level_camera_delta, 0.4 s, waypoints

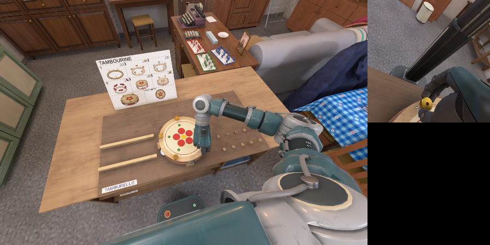R 96 621 258, 0 100 0, 2 0 -100, 17, tips 15 31 124, 24 62 125, 6 63 125, -10 43 56, -22 42 51. Base. Camera 723, 0 84 54, 100 0 0

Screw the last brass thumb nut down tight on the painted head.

R498501499500499500486t500512497i499496499m500493497r500500500l500500500 B500500500
